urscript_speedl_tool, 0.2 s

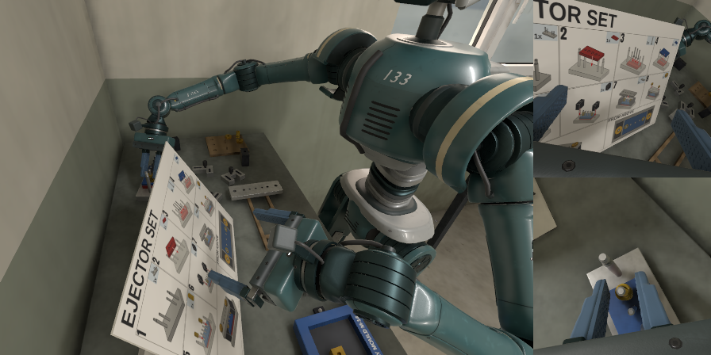R -323 505 685, -8 81 -58, -99 1 15, 28. L -15 331 280, -72 40 56, 49 -28 83, 110. Base. Camera 1424, 4 58 81, 100 -7 0

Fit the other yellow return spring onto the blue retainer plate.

speedl(in_tool([0.044, -0.001, -0.060, 0.00, 0.00, 0.00]), a=5) # right
rq_move(190) # right
speedl(in_tool([0.000, 0.000, 0.000, 0.00, 0.00, 0.00]), a=5) # left
rq_move(0) # left
set_base([0.000, 0.000, 0.00])
